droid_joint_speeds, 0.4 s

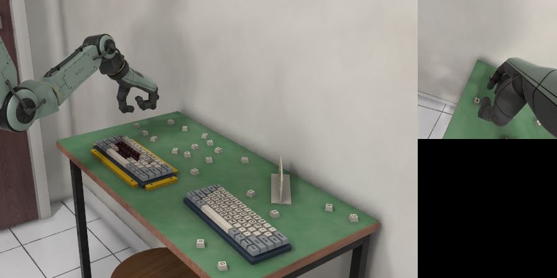R joints -60 13 93 -15 -71 40, 399 510 54, -7 15 -99, 91 41 0, 11, tips 22 35 129, 24 77 131, 8 52 90, -13 48 80. Torso joints 673. Base. Camera 506 -1043 650, 6 91 -41, 100 -7 1

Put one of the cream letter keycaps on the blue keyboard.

[0.00, -0.03, -0.15, 0.00, 0.18, 0.02, 0.91, 0.000, 0.000, 0.000, 0.000, 0.000, 0.000, 0.000, 0.000, 0.000, 0.000, 0.000, 0.000, 0.000, 0.000, 0.000, 0.000]
